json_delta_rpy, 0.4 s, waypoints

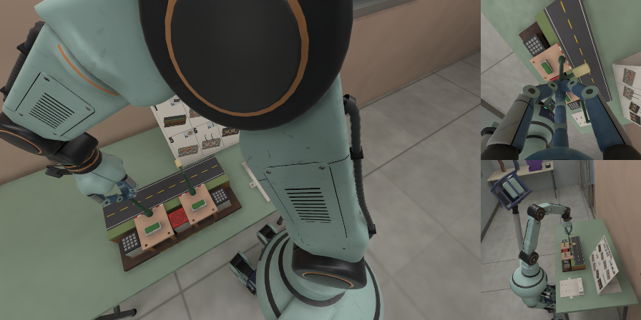R 371 241 242, -2 1 -100, 31 -95 -1, 0, tips 0 -6 147, 4 4 146, -7 3 147. Base. Camera 27 162 704, 40 -37 -84, -68 -73 0

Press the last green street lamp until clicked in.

{"arm": {"position": {"x": -36.4, "y": -4.7, "z": 41.3}, "rotation": {"roll": 8.2, "pitch": -10.7, "yaw": 1.4}, "thumb": {"thumb_x": 0.0, "thumb_y": -0.6, "thumb_z": -1.6}, "index": {"index_x": 1.1, "index_y": 0.3, "index_z": -0.5}, "middle": {"middle_x": 0.5, "middle_y": -0.3, "middle_z": -1.8}}, "base": {"forward": 0.1, "left": 0.2, "turn_left": 0.0}}
